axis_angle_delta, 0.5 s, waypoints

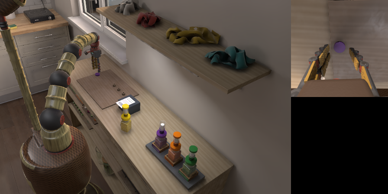R 600 562 75, -1 0 -100, -1 -100 0, 57. Base. Camera -174 -1080 1112, 50 63 -60, 79 -61 2

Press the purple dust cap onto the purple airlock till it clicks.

position: 0.0 0.0 -1.0; rotation: 0.72 -0.60 0.36 0.8
base: 0.0 0.0 0.0
